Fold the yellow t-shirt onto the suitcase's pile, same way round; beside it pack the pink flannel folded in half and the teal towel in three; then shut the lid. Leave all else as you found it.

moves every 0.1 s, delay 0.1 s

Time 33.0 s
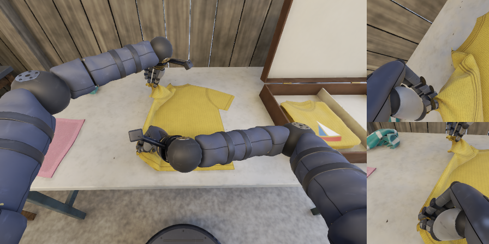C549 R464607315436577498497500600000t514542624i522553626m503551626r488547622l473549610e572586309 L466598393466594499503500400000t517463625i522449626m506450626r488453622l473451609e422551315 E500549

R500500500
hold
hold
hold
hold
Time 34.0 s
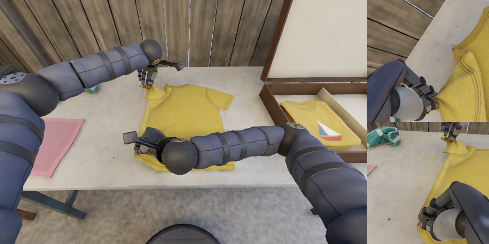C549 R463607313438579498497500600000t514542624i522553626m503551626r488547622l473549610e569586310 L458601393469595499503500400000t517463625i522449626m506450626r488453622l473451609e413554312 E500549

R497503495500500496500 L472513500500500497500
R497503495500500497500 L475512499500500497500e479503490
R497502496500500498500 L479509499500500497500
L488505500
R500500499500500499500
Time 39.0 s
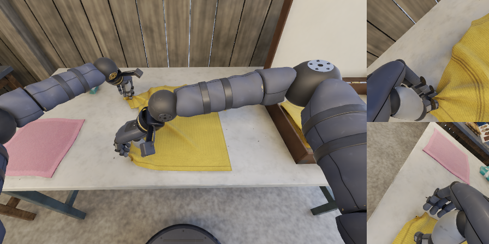C549 R460608311498600499400498502040t515520625i521574625m504574626r487576622l472577609e563547318 L436616393499600500503500400000t517463625i522449626m506450627r488453622l473451609e393563300 E500549

R499501500502494498500
L499500500
Re500498500
hold
hold
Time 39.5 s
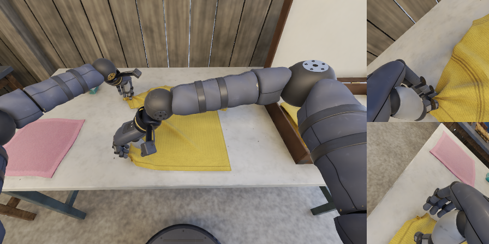C549 R459608311500600500400500497040t515520625i521574625m504574626r487576622l472577609e562547318 L435616393500600500503500400000t517463625i522449626m506450627r488453622l473451609e393563300 E500549

hold
hold
R496502502
R492505504
R489508506
R489509506
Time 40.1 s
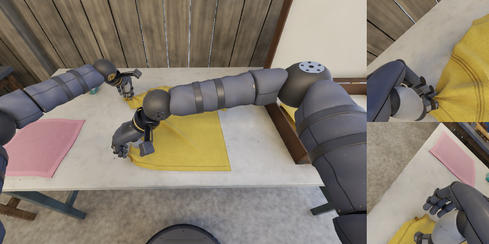C549 R457610312500600500400500497040t515520625i521574625m504574626r487576622l472577609e559549318 L435617393500600500503500400000t517463625i522449626m506450627r488453622l473451609e393563300 E500549

R492510504
R495512503
R497513502
R499512501500500500500e497504501
R500511500
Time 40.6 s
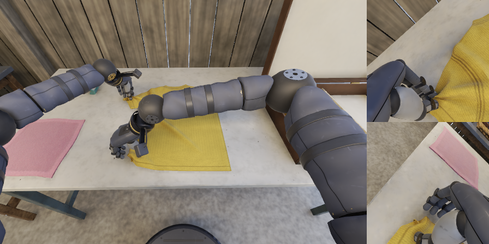C549 R454617314500600500400500497040t515520625i521574625m504574626r487576622l472577609e556553318 L435616393500600500503500400000t517463625i522449626m506450627r488453622l473451609e393563300 E500549

R500510500
R500506500
hold
Rt500500499
hold
Rt500505500i500496500m500495500r500495500l500495500
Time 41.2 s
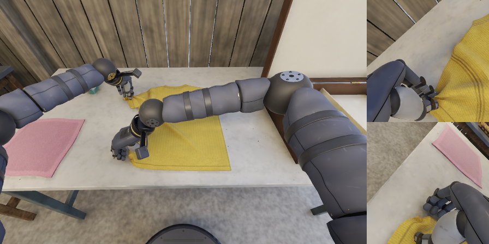C549 R454619314500600500400500497040t515519624i521574625m504574626r487575622l472577609e555553318 L435616393500600500503500400000t517463625i522449626m506450627r488453622l473451609e393563300 E500549

R501503500t500504500i500495500m500494500r500494500l500494500
R502502500i500495500r500494500l500494500
R503503500t500505500i500495500m500494500r500494500l500495500
R503503500i500495500m500494500r500494500l500495500
R503503500t500504500i500495500m500494500r500494500l500495500
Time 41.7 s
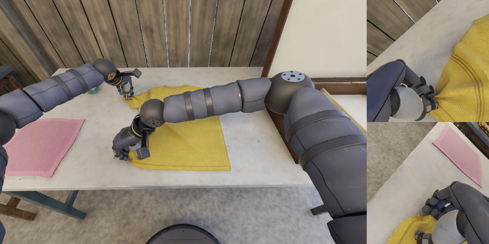C549 R455618314500600500400500497027t515524624i521566625m504565626r487565622l472567609e556553318 L435616393500600500503500400000t517463625i522449626m506450627r488453622l473451609e393563300 E500549

R503503500t500505500i500495500m500494500r500494500l500495500
Rt500505500i500495500m500494500r500494500l500495500
R502503500i500495500m500494500r500494500l500495500
R503503500t500505500i500494500m500494500r500494500l500495500
R503503500t500506500i500494500m500494500r500494500l500495500
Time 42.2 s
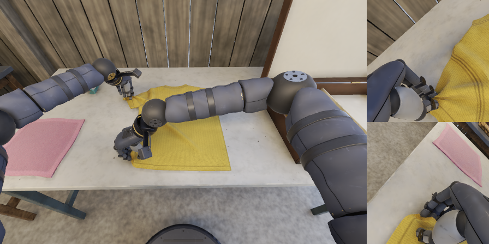C549 R456618314500600500400500497015t515528624i521559626m504557626r487557622l472560609e558553318 L435616393500600500503500400000t517463625i522449626m506450627r488453622l473451609e393563300 E500549

R503503500t500506500i500494500m500494500r500494499l500495500
R503503500t500506500i500494500m500494500r500494499l501495500
Rt500507499i500494499m500494499r500494500l501495500
R502503500t500507499i500493498m500495499r500495500l500495500
Rt501509498m500497498l500495500
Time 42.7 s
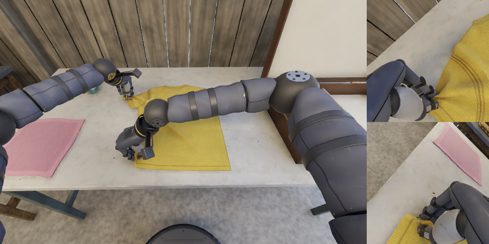C549 R457618314500600500400500497002t515533625i521551626m504549626r487548622l472552609e559553318 L435616393500600500503500400000t517463625i522449626m506450627r488453622l473451609e393563300 E500549

Rt503524491i499487495m501493496
Rt505538482i498480491m502489494
Rt506541477i497477488m502488493
R501503500t506541478i497477488m502487493
Ri497475488
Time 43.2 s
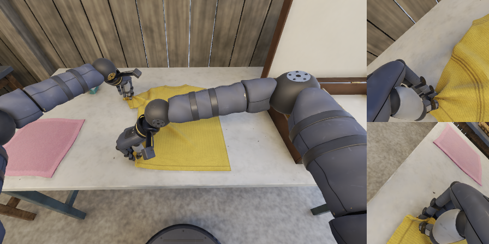C549 R457619314500600500400500497000t515538624i521551626m504548625r487547622l472549609e559553318 L435616393500600500503500400000t517463625i522449626m506450627r488453622l473451609e393563300 E500549

hold
Rt506539478
hold
R501502500i496475487 L500499500
R501499500500500501500 L502493500500500502500
R502495500500500504500 L503485500500500504500
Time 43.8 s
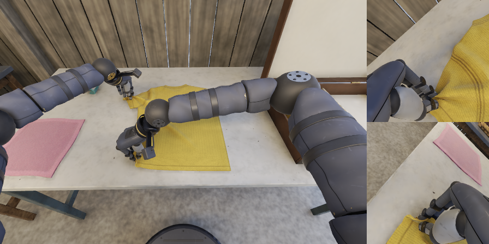C549 R457618314498600500400498497000t515538624i522550626m506548626r487547622l472549609e560553318 L436614393498600500503500400000t517463625i522449626m506450627r488453622l473451609e393562300 E500549

R504493500500500505500 L506482500500500505500
R505493499500500505500 L509482500500500505500
R505494499499500505500 L512483500500500505500
R506494499499500505500 L513484500500500505500
R508495499500500505500 L516485501500500505500
